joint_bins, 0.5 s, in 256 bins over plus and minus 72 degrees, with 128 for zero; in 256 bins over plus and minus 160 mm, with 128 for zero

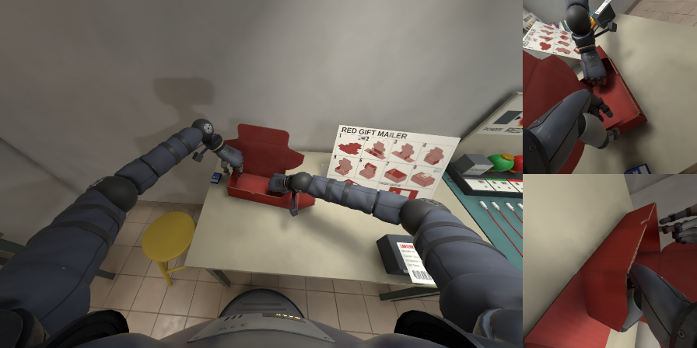R joints 54 31 -85 86 37 -39 -16, 585 -85 785, 45 -25 -85, 27 95 -14, 0, tips 17 34 108, 20 48 105, 7 45 63, -10 44 57, -22 42 50. L joints 62 24 -63 61 90 -78 -72, 596 120 879, 4 11 -99, 17 98 11, 12, tips 15 -28 124, 16 -67 125, 6 -43 75, -10 -40 66, -22 -40 57. Torso joints 735. Base. Head 0 50. Camera 127 0 1442, 64 0 -77, 0 -100 0

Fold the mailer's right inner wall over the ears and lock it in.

128 128 128 128 128 128 128 0 128 128 128 128 128 128 128 128 128 128 128 128 128 128 128 134 113 126 112 132 114 153 37 128 128 128 128 128 128 128 128 128 128 128 128 129 128 129 128 128 128 128 128 128
